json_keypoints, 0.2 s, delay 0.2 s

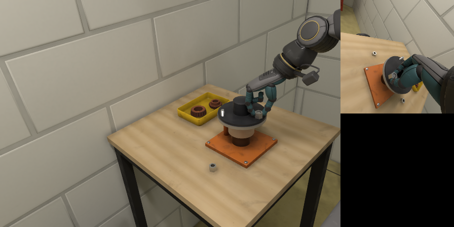R 396 39 128, 0 1 -100, 87 49 1, 5, tips 10 28 104, 14 52 105, 5 38 53. Base. Camera 67 562 504, 69 -52 -51, -65 -75 -12
{"arm": {"points": [396.3, 37.4, 248.3, 385.6, 32.7, 128.2, 407.0, 44.8, 128.4], "thumb": [10.4, 27.8, 103.8], "index": [13.7, 51.9, 104.7], "middle": [5.3, 38.1, 52.8]}, "base": [0.0, 0.0, 0.000]}

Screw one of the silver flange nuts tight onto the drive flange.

{"arm": {"points": [397.6, 39.6, 247.7, 389.3, 28.3, 127.7, 404.1, 52.1, 127.7], "thumb": [10.9, 25.1, 104.0], "index": [14.5, 55.1, 104.9]}, "base": [-0.1, 0.1, 0.000]}
